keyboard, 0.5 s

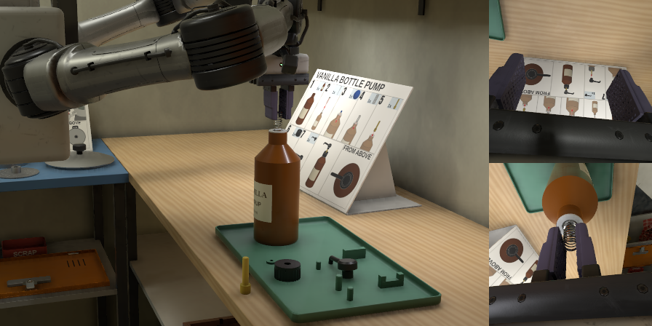R 62 198 1285, 0 100 0, -95 0 -31, 15. L -20 137 1537, 0 100 0, -33 0 94, 94. Base. Camera 443, 0 22 98, 100 -1 0

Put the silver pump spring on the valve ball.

R> f10 x5
